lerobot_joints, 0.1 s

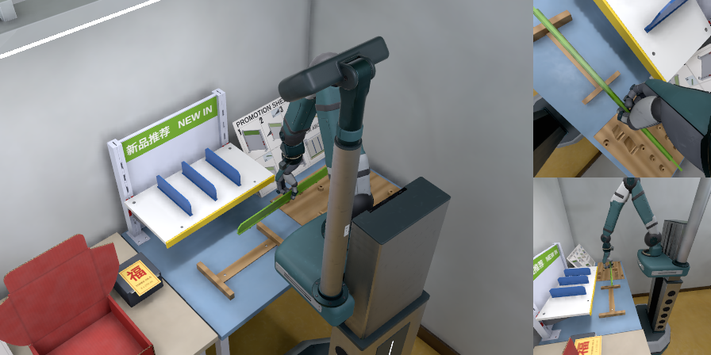R joints 14 21 135 24 -25, 347 -70 181, -60 -11 -79, 78 15 -61, 0, tips 19 59 115, 23 61 91, 5 63 95. Torso joints 706. Base. Camera -626 809 1466, 58 -45 -68, -62 -79 0
{"j1.pos": 13.6, "j2.pos": 21.5, "j3.pos": 134.9, "j4.pos": 24.4, "j5.pos": -24.6, "grip.pos": 0, "thumb_x.pos": 19.1, "thumb_y.pos": 58.8, "thumb_z.pos": 114.6, "index_x.pos": 22.6, "index_y.pos": 61.4, "index_z.pos": 90.7, "middle_x.pos": 4.7, "middle_y.pos": 62.9, "middle_z.pos": 95.3, "t1.pos": 706.1, "forward.pos": 0.0, "left.pos": 0.0, "turn_left.pos": 0.0}

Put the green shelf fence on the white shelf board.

{"j1.pos": 2.5, "j2.pos": 19.7, "j3.pos": 132.6, "j4.pos": 28.4, "j5.pos": -13.0, "grip.pos": 0, "thumb_x.pos": 20.1, "thumb_y.pos": 65.1, "thumb_z.pos": 110.5, "index_x.pos": 22.5, "index_y.pos": 60.4, "index_z.pos": 91.6, "middle_x.pos": 4.7, "middle_y.pos": 62.3, "middle_z.pos": 96.3, "t1.pos": 706.1, "forward.pos": 0.0, "left.pos": 0.0, "turn_left.pos": 0.0}
